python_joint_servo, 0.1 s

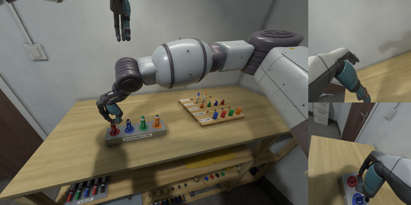R joints -32 137 74 123 75 -55 52, 661 -12 945, -1 0 -100, 82 58 -1, 1, tips 24 40 133, 27 69 136, 9 55 81. L joints 148 6 -71 69 70 -100 58, 819 -144 1276, 0 0 -100, -100 0 0, 119, tips 22 14 152, 30 -130 154, 6 -130 154. Torso joints 288. Base. Camera 258 -37 1260, 78 -35 -52, -41 -91 0
right.servo_j([-0.560, 2.385, 1.298, 2.148, 1.313, -0.965, 0.910])
right.gripper.move(0.001)
right.move_thumb(0.024, 0.040, 0.133)
right.move_index(0.027, 0.069, 0.136)
right.move_middle(0.009, 0.055, 0.081)
left.servo_j([2.585, 0.108, -1.234, 1.197, 1.216, -1.753, 1.013])
left.gripper.move(0.119)
left.move_thumb(0.022, 0.014, 0.152)
left.move_index(0.030, -0.130, 0.154)
left.move_middle(0.006, -0.130, 0.154)
torso.move(0.288)
base.move(0.000, 0.000, 0.000)

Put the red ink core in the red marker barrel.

right.servo_j([-0.562, 2.385, 1.296, 2.149, 1.309, -0.964, 0.912])
right.gripper.move(0.002)
right.move_index(0.028, 0.070, 0.136)
